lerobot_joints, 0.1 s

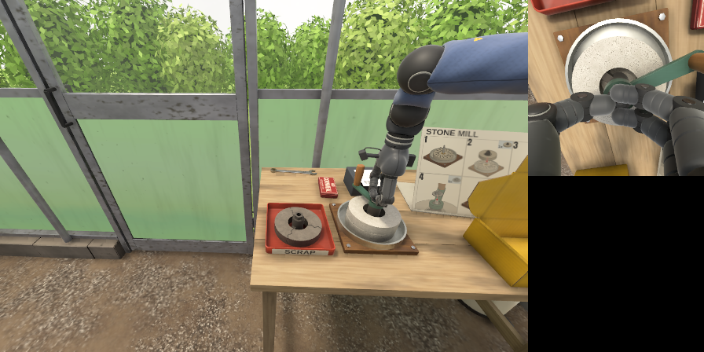R joints 127 44 -118 115 -79 23 166, 685 -271 925, -1 -1 -100, 99 -17 0, 0, tips 0 -12 158, 15 3 158, -15 6 159. Torso joints 495. Base. Head 7 32. Camera 144 5 1332, 84 10 -54, 12 -99 0
{"j1.pos": 127.4, "j2.pos": 44.2, "j3.pos": -118.5, "j4.pos": 114.8, "j5.pos": -79.0, "j6.pos": 22.9, "j7.pos": 165.8, "grip.pos": 0, "thumb_x.pos": 0.0, "thumb_y.pos": -12.3, "thumb_z.pos": 158.0, "index_x.pos": 15.2, "index_y.pos": 2.8, "index_z.pos": 157.7, "middle_x.pos": -15.2, "middle_y.pos": 6.0, "middle_z.pos": 158.6, "t1.pos": 495.1, "forward.pos": 0.0, "left.pos": 0.0, "turn_left.pos": 0.0, "pan.pos": 6.9, "tilt.pos": 32.4}

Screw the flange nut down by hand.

{"j1.pos": 127.4, "j2.pos": 44.2, "j3.pos": -118.6, "j4.pos": 114.6, "j5.pos": -79.0, "j6.pos": 23.0, "j7.pos": 164.6, "grip.pos": 0, "thumb_x.pos": 0.0, "thumb_y.pos": -8.3, "thumb_z.pos": 156.0, "index_x.pos": 15.2, "index_y.pos": 3.8, "index_z.pos": 158.7, "middle_x.pos": -15.2, "middle_y.pos": 5.0, "middle_z.pos": 158.6, "t1.pos": 495.0, "forward.pos": 0.0, "left.pos": 0.0, "turn_left.pos": 0.0, "pan.pos": 6.9, "tilt.pos": 32.4}
